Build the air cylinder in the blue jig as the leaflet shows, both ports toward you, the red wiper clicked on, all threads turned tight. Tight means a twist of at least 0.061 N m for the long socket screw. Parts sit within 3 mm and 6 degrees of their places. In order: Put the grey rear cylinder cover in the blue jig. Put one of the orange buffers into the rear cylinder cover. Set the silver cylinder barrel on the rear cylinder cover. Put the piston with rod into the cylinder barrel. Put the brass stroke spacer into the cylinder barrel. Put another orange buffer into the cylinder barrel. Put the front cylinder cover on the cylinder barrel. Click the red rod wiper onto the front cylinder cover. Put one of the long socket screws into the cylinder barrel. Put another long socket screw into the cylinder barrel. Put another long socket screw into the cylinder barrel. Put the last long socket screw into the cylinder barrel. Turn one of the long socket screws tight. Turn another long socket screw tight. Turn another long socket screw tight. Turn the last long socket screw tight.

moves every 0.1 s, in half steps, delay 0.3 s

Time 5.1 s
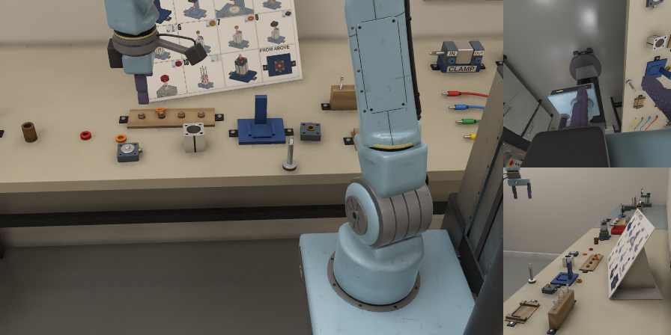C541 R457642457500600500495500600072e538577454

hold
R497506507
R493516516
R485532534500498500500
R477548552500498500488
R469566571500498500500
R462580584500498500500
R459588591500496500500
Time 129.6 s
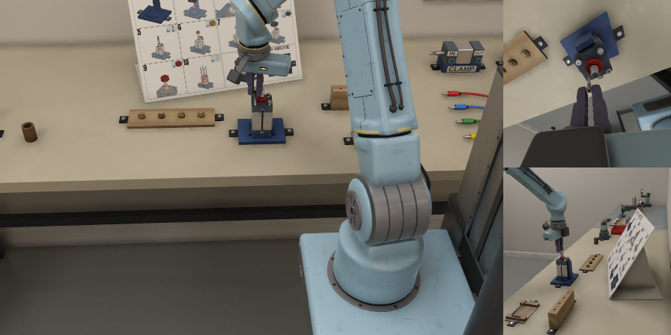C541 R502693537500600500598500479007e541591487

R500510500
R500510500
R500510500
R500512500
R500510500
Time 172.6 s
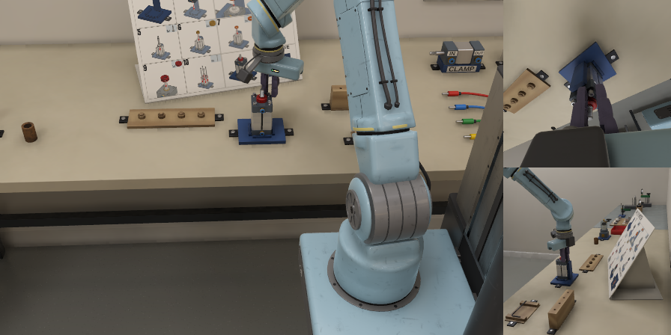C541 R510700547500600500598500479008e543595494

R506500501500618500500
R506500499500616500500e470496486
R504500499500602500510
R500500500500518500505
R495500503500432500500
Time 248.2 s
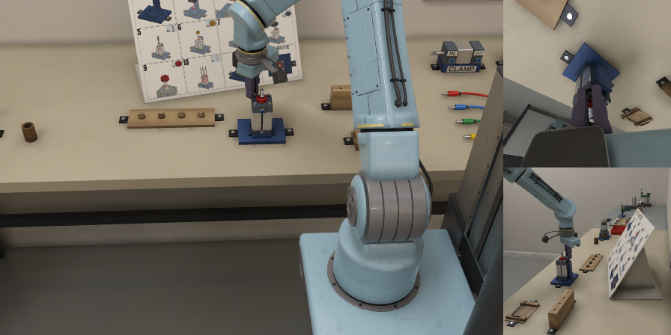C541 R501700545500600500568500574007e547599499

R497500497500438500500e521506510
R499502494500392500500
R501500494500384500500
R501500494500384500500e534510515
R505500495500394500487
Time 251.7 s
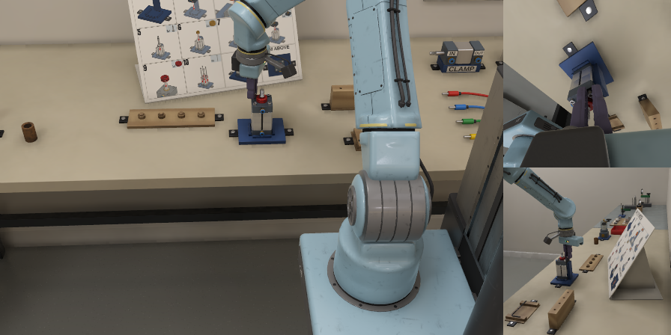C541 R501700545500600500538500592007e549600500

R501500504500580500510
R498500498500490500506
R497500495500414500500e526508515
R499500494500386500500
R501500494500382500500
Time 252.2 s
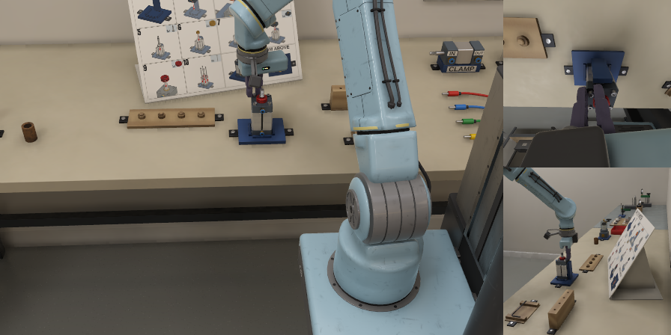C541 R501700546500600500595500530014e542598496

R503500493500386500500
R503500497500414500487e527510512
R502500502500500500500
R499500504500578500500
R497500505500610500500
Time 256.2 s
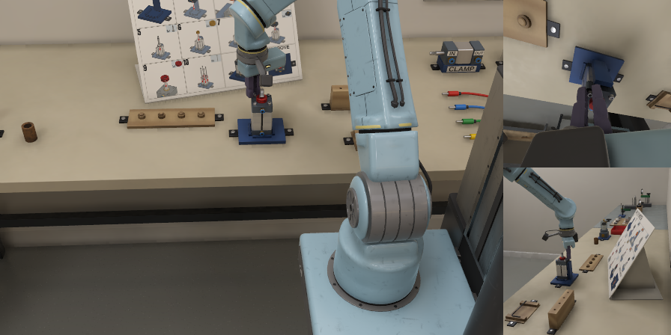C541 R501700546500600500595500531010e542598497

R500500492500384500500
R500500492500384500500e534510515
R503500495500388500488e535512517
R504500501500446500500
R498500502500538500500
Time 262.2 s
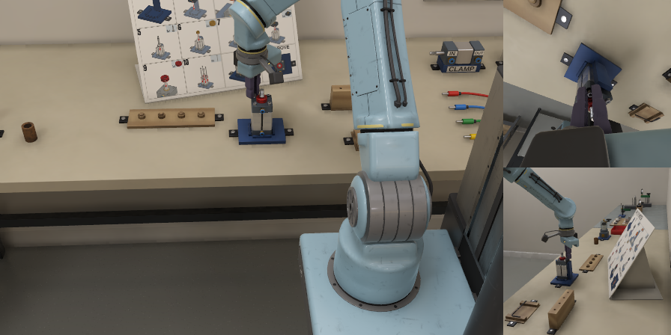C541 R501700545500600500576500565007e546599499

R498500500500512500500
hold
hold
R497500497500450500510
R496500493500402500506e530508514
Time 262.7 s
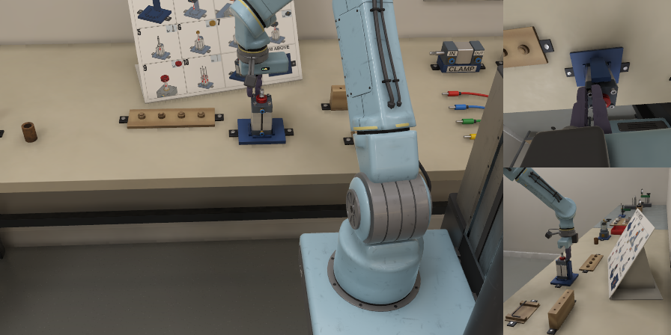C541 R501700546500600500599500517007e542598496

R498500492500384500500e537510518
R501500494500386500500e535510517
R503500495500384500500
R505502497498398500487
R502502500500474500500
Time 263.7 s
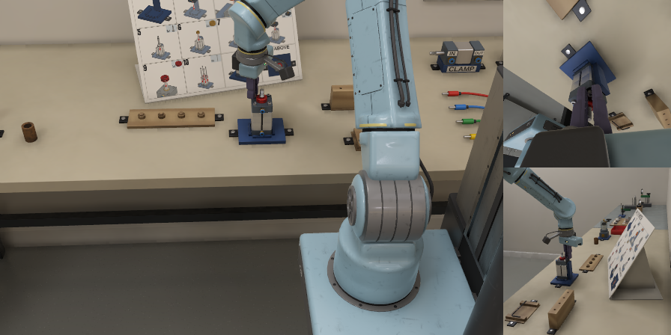C541 R501700545500600500557500582007e548600499

R498500502500546500506e491496496
R497500497500450500500
R499500494500398500500
R500500492500382500500
R501500494500384500500e535512517
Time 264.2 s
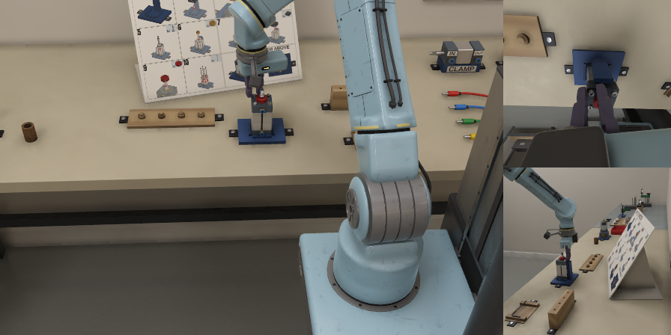C541 R501700545500600500590500544013e544598498

R503500495500388500487
R504500499500446500500
R500500502500536500500
R499500504500594500500e477492489
R499500506500612500500
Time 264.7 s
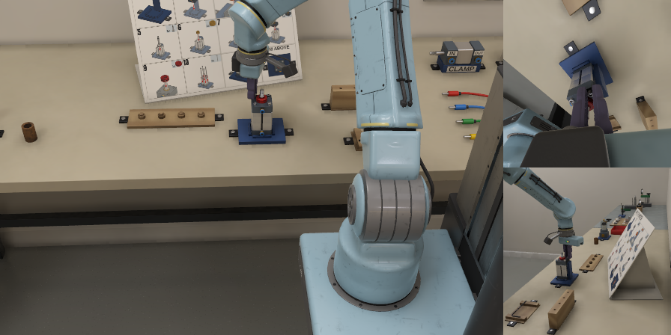C541 R501700544500600499519501598007e551601501

R499500506500616500500
R501500506500616500500e470490484
R500500502500570500510
R497500497500480498506
R497500495500410498500
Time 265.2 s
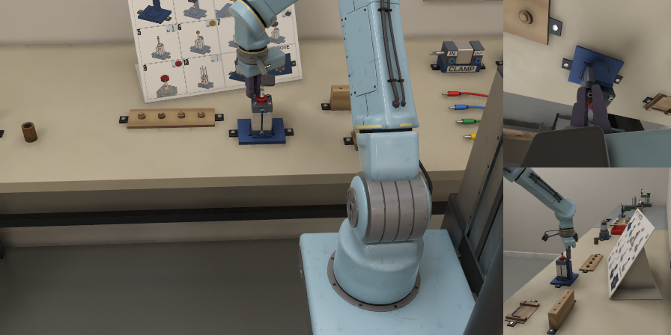C541 R501700546500600500593500538007e544598497

R499500494500386500500e535510517
R501500494500384500500
R503500495500386500500
R503500497500424500487
R500500502500510500500
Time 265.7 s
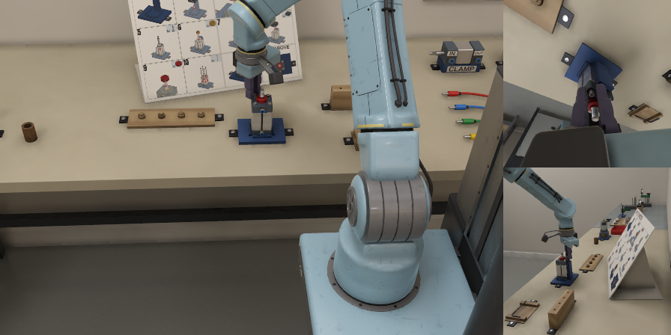C541 R500700545500600500558500581013e547599499

R499500504500580500500e484494491
R497500505500608500500
R499500506500614500500
R501500506500616500500
R501498504500594500510e479492488
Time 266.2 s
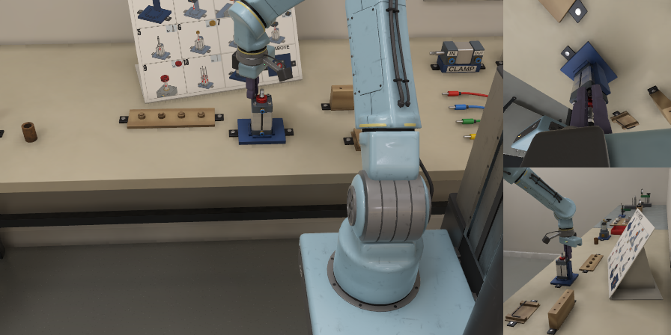C541 R501700545500600500555500584007e549600500

R498498498500508500506
R497500495500426500500
R499502494500390500500
R501500494500384500500e534512515
R503500493500384500500
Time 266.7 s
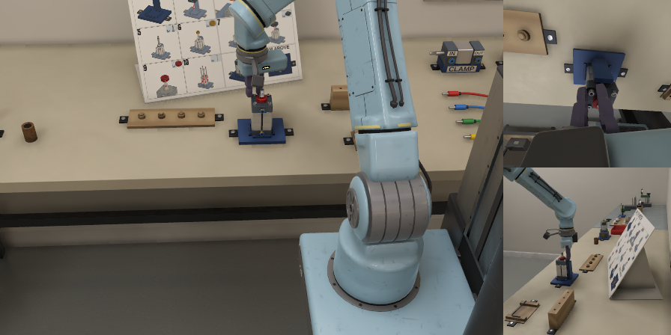C541 R501700545500600500590500543013e544598497

R505500497500400500487
R500500502500480500500
R499500504500564500500e484494493
R497500505502604500500
R499500504500612500500
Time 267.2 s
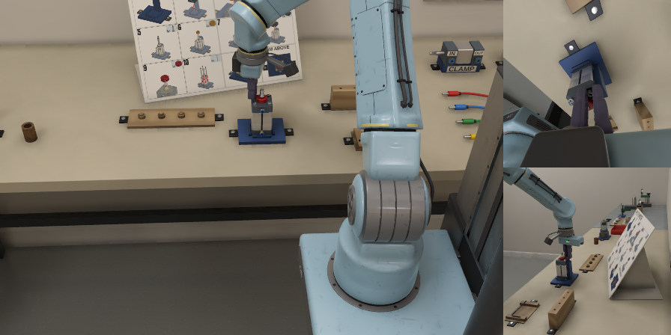C541 R501700544500600499518501598007e551601501

R499500504500612500500e475492487
R501500504500608500510
R500500500500540500506
R497500497500446500500
R499500494500394500500
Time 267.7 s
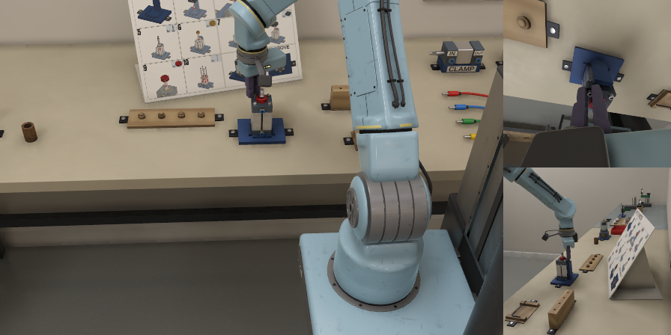C541 R501700546500600500591500541007e545599498

R501500494500382500500e533512519
R501500494500384498500
R503500497500392498487
R502500500500456500500
R500500502500544502500e495498497
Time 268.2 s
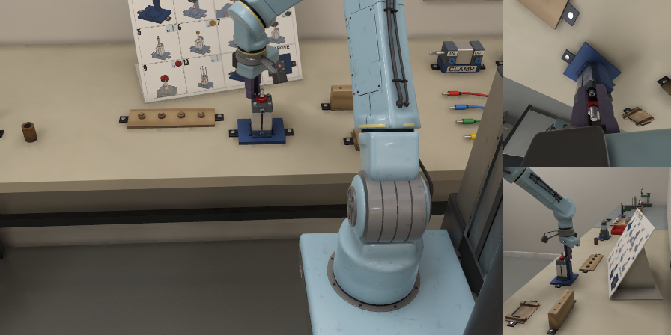C541 R501700544500600500551500586013e548600499

R499500504500598500500
R499500506500612500500
R499500504500614500500
R501500504500616500500e472492486
R500500502500562500510
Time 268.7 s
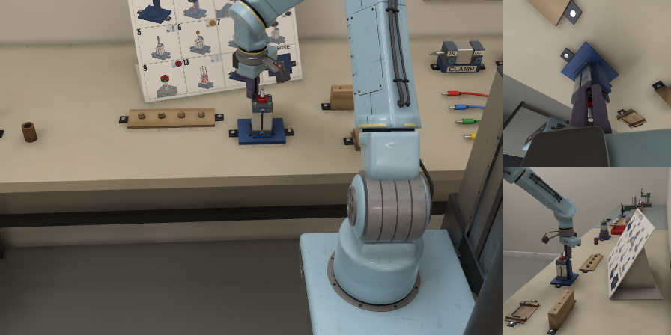C541 R501700545500600500570500572007e547599499

R497500497500472500506
R496500493500406500500
R499500494500384500500
R501500496500382498500e535512519
R503500495500386498500
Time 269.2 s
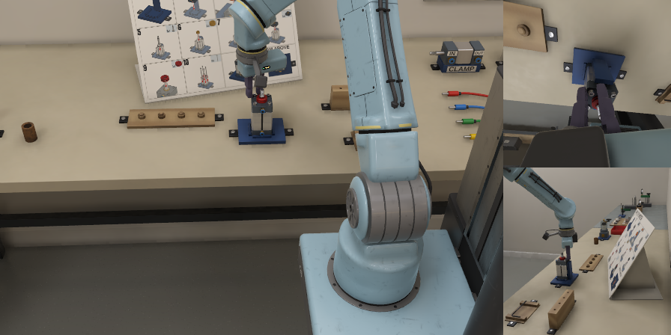C541 R501700545500600500581500559013e546599498

R503500497500430500487
R500500502500520502500
R497500505500586500500
R499500506500610500500
R499500506500614500500e475492487
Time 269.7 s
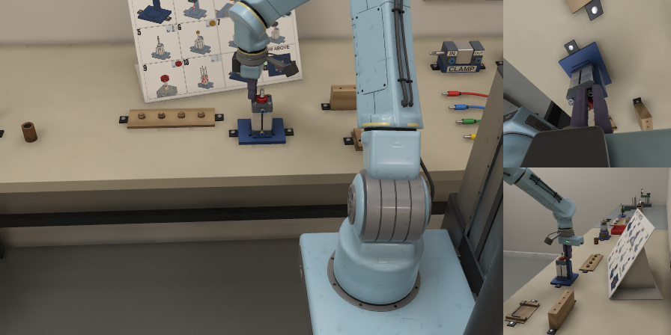C541 R501700544500600500529500596007e551601501

R501500506500616500500
R501500506500602500500
R500500502500556500500
R498500502500518500500
hold
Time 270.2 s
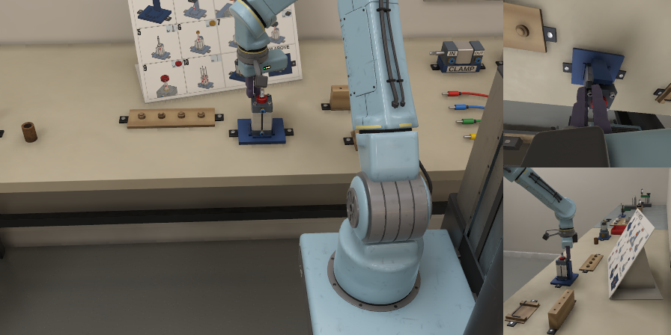C541 R501700546500600500595500532007e545599498

hold
R497500497500450500510
R496500493500402500506
R498500492500386500500e535510517
R501500494500386500500e539512518
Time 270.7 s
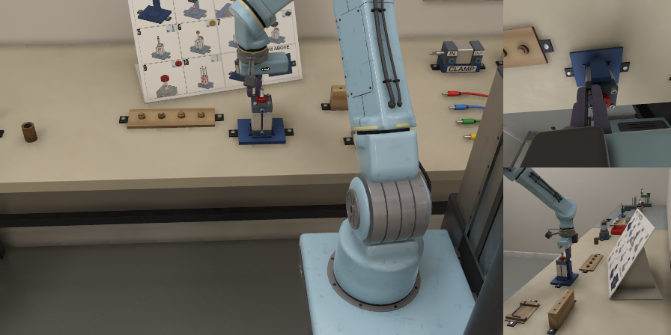C541 R501700546501600500598499521007e542598497

R503500495500388500500
R503500495500396500487
R502500500500462500500
R499500504500554502500
R497500505500602502500e477492489
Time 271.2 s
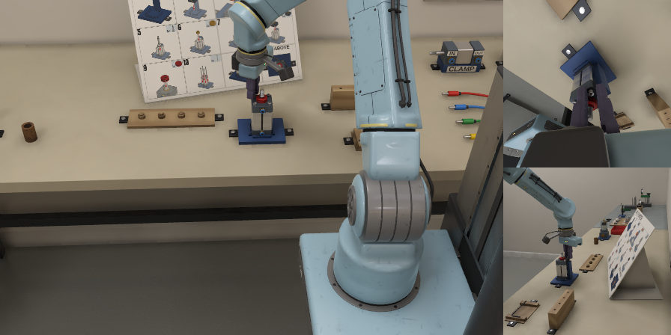C541 R501700544501600500530500595011e550600500

R499500504500610500500
R501500504498590500500
R500500502500562500500
R500500502500544500500
R500498502500540500500
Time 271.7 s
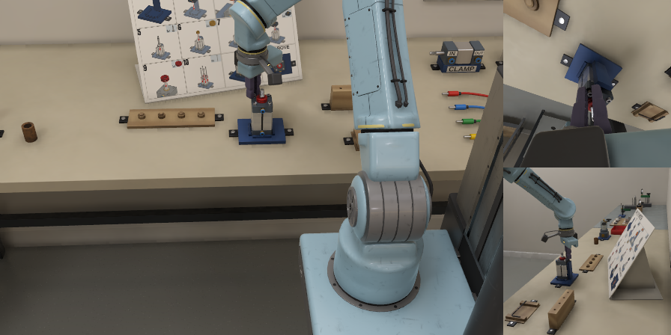C541 R501700545500600500577500563007e547599499

R500498502500538500500
R500498502500536500500e496500499
R498498500500502500510
R497500497500440500506
R496500493500398500500
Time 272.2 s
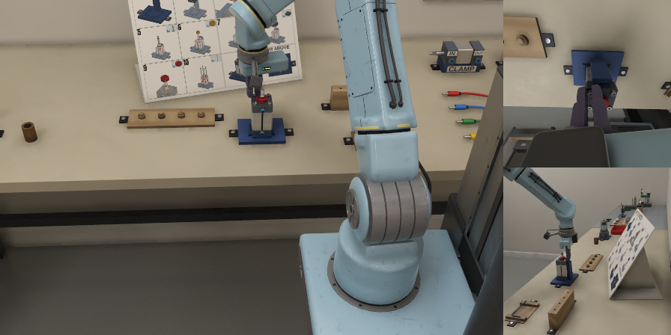C541 R501700546500600500597500526007e543598497

R500500492500386498500
R501500494500390498500e533510517
R503500495500388500500
R504502499498424500487
R500500502500510500500
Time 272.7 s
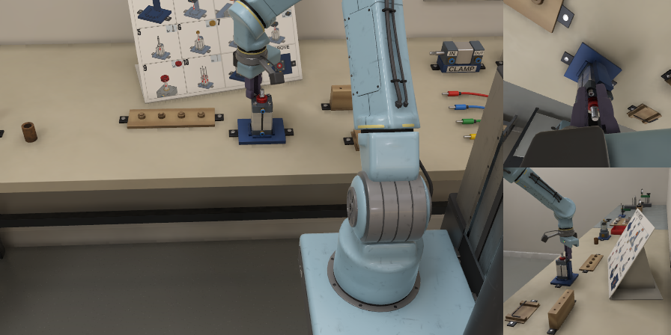C541 R501700544501600500558500582013e547599499

R497500505500580500500
R497500505500608500500e475490487
R499500506500614500500
R501500506500614500500
R499500504500592500510
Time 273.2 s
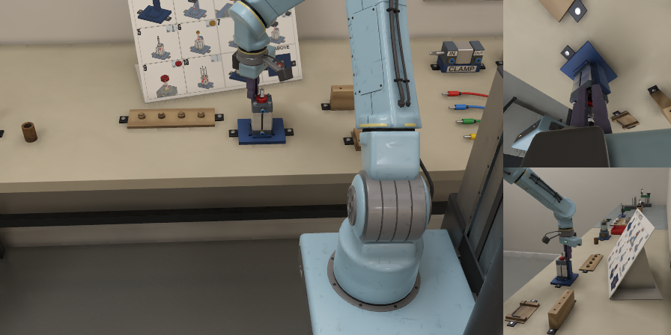C541 R501700545500600499555500584007e549600500

R498500500500510500506
R497500497500428500500e521508512
R499500494500392500500
R501500494500388500500
R501500494500388500500e532510515
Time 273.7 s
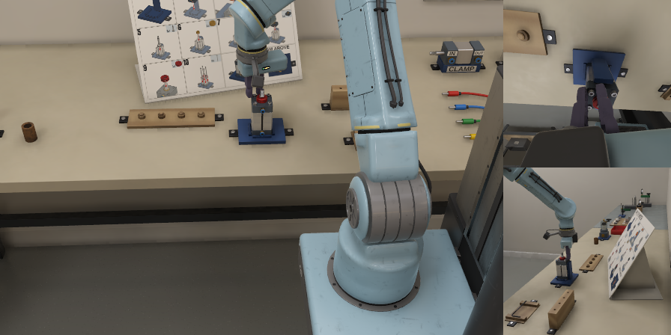C541 R501700545500600500590500543013e543598497

R503500495500398500487
R502500500500470500500
R498500502500562500500
R499500504500604500500e477490487
R499500506500610500500
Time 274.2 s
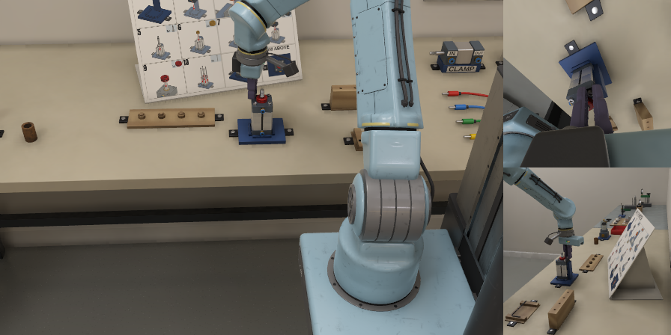C541 R501700544500600499517501599007e552601501

R501500506500612500500
R501500504500614500510
R500500502500568500506e484496491
R500498500500506500500
R500500500500470498500
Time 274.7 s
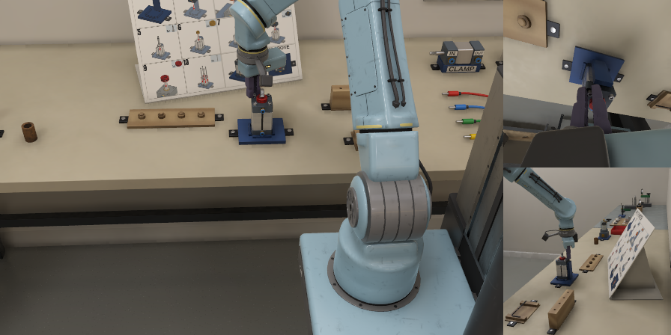C541 R501700546500600500591500542007e545599498

R498500498500462498500
R498500498500460500500
R500500498500460500500
R499500496500440500500e521506510
R501500494500410500500
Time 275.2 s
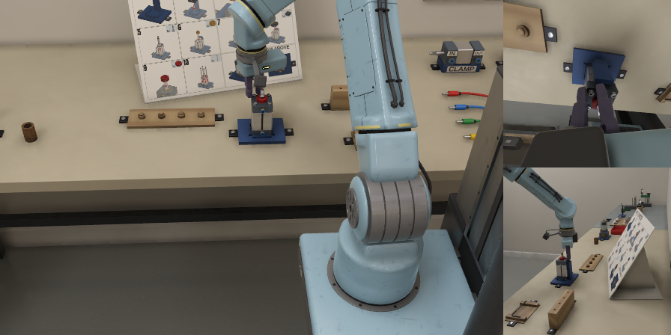C541 R501700545500600500590500543013e544599498

R503500493500392500500
R503500493500388500500
R502502500500440500487
R501500504500530500500e498500500
R497500505500592500500
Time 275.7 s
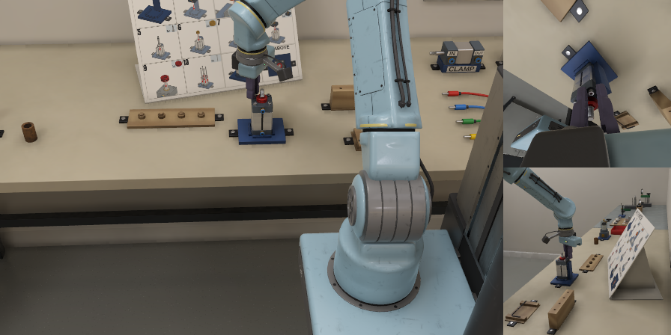C541 R501700544500600500535500594013e550600500

R499498506500610500500
R499498506500614500500
R501498506500616500500e472490486
R501498504500594500510
R498498500500532500506
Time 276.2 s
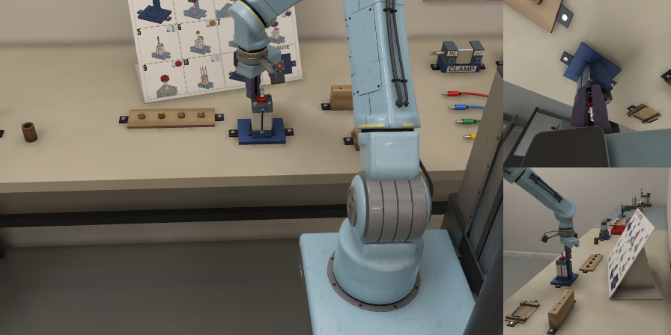C541 R501700545500600499574500567007e548600499

R498498498500482500500
R500500498500462500500
R500502498500460500500
R497502497500460500500
R499500496500450498500
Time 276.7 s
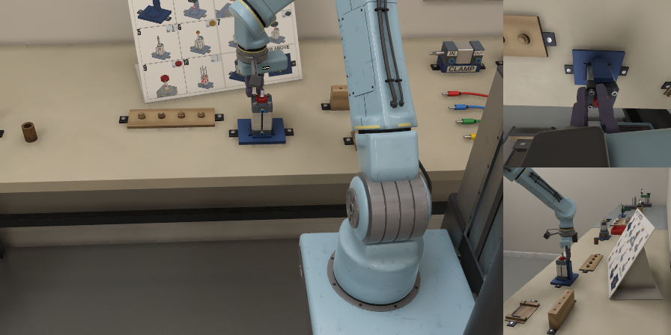C541 R501700546500600500594500533013e544598497

R501500496500422500500e525508511
R503500495500398500500
R505500495500392500500
R501500496500410500487e528510514
R500500502500490500500
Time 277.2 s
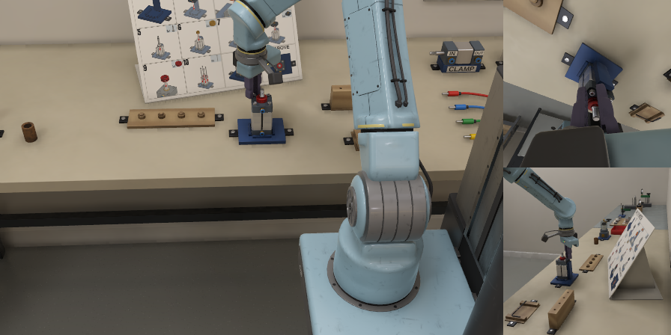C541 R501700545500600500561500579013e547599499

R499500506500570500500
R497500505500606500500
R499500504500610500500e472490486
R499500504500586500500
R500500502500556500500
